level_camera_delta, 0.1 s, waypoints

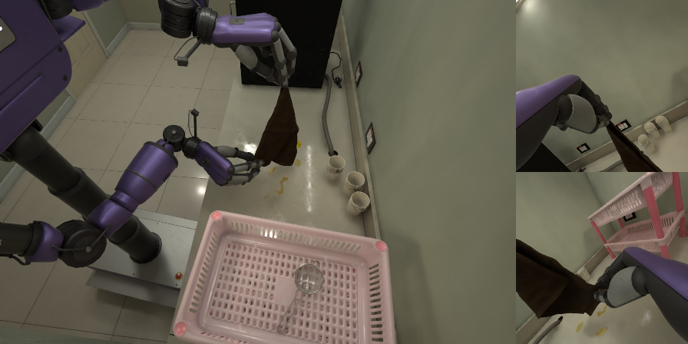R -16 838 612, 87 39 31, 34 0 -94, 0, tips 25 68 218, 36 91 221, 7 89 218, -22 88 213, -48 91 191. L 68 496 687, 54 84 -2, -84 54 4, 0, tips 24 -74 217, 42 -85 219, 10 -91 219, -18 -75 98, -39 -73 89. Camera 1031, -1 83 56, 100 1 0

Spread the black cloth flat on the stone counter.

R501500500500500500501t505536486i499478491m501494497r500500500l500500500 L500500500500500500500t506466486i495514494m499516492r500500500l501500500
